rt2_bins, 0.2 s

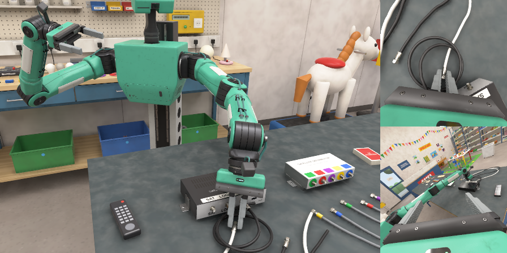R 564 -13 378, 4 98 -19, 95 -10 -31, 110. L 867 527 15, 40 -1 -92, -1 -100 0, 12. Camera 1405 548 492, -89 -23 -40, -25 97 1

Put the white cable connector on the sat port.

0 128 128 128 128 128 128 0 128 128 130 128 128 130 255
